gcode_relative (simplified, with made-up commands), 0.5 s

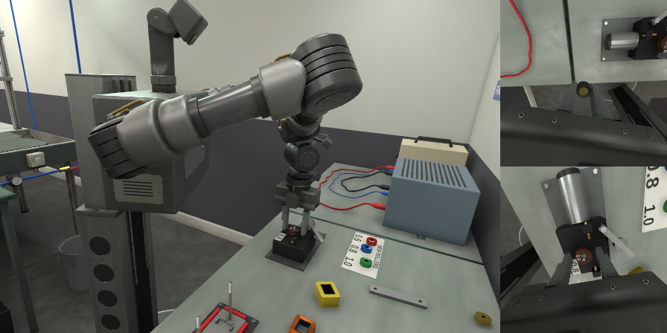R 423 -55 73, 0 0 -100, 90 -43 0, 44. L 442 145 150, 0 0 -100, -66 -75 0, 26. Base. Camera 340 -759 466, -6 95 -30, 100 8 4

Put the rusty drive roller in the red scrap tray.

T1 G91 G1 X0.0 Y-0.3 Z-3.3 A0.0 B0.0 C0.5 S4.0
T2 G91 G1 X0.0 Y0.0 Z0.0 A0.0 B0.0 C0.0 S1.2
